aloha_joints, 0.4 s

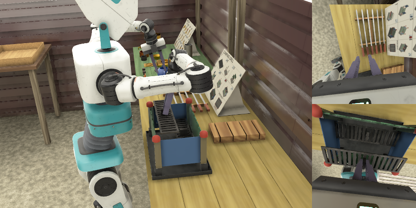R joints 100 30 -93 117 -66 86 97, 293 -69 225, -26 5 -96, -20 -98 0, 12. L joints 136 77 -122 124 -85 85 124, 406 340 273, 24 0 -97, 95 -20 24, 34. Torso joints 393. Base. Camera -123 -1408 920, 24 87 -43, 95 -29 -6
[2.371, 1.336, -2.136, 2.167, -1.483, 1.484, 2.161, 0.26, 1.738, 0.531, -1.624, 2.051, -1.159, 1.497, 1.700, 0.09, 0.393, 0.000, 0.000, 0.000]

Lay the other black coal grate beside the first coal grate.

[2.371, 1.337, -2.137, 2.168, -1.484, 1.484, 2.161, 0.26, 1.678, 0.529, -1.672, 2.055, -1.239, 1.450, 1.692, 0.00, 0.393, 0.000, 0.000, 0.000]
